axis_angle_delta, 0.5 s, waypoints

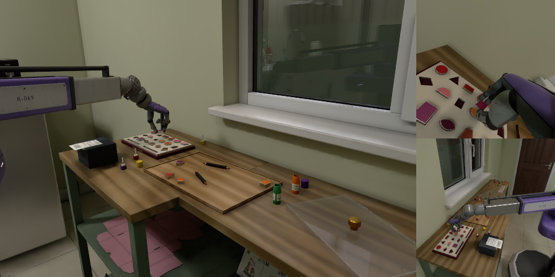R 669 490 75, 4 0 -100, 98 19 4, 17, tips 15 31 122, 24 64 123, 7 62 124, -8 30 75, -18 32 68. Base. Camera 307 -787 429, 40 87 -29, 90 -43 -3

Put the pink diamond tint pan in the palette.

position: -2.6 9.4 -1.0; rotation: 0.01 0.00 -1.00 22.4; gripper: 0.3; thumb: 0.0 0.3 -0.1; index: 0.0 -0.1 0.0; middle: 0.0 -0.3 -0.1; ring: 0.0 0.0 -0.1; little: 0.1 0.0 0.1
